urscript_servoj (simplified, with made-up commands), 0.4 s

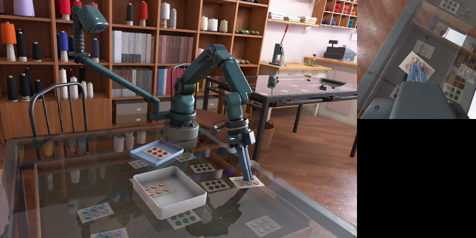R joints -3 43 89 16 27 -33, 408 12 19, 35 14 -92, 39 -92 1, 4. Camera 936 -536 426, -83 46 -32, 46 88 8
servoj([-0.0551, 0.7570, 1.5509, 0.2747, 0.4758, -0.5702])
rq_move(242)

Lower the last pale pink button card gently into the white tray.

servoj([-0.0137, 0.7925, 1.3930, 0.3130, 0.6901, -0.8501])
rq_move(232)
